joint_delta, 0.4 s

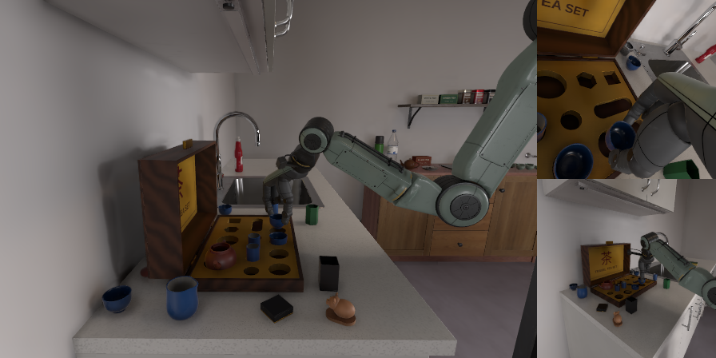R joints 10 16 105 -23 -92 36, 623 -161 72, 0 1 -100, 61 -79 -1, 27, tips 20 25 149, 20 86 150, 8 54 75, -14 51 68. Torso joints 737. Base. Camera 628 582 354, 3 -97 -23, -100 -3 0

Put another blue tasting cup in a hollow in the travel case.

R504490479508528511485t501513498i501488498m500500500r500500500
